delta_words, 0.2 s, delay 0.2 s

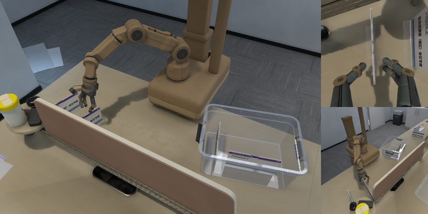R -342 815 810, -24 94 -24, -71 0 70, 34, tips 0 -25 122, 10 23 123, -10 23 123. Camera 949, -1 71 70, 100 1 0

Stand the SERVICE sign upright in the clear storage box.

R left 6 down 28 near 8 close 9t500504500i500495500m500495500
